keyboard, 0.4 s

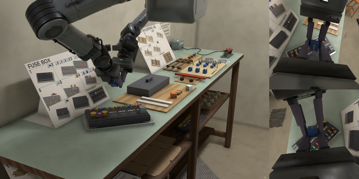R -75 479 1464, -24 71 -67, -94 0 34, 27. L -82 461 1444, 23 70 67, 94 1 -33, 35. Base. Camera 649, 0 33 95, 100 -1 0

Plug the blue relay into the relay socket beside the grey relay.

R> z15 L> x35
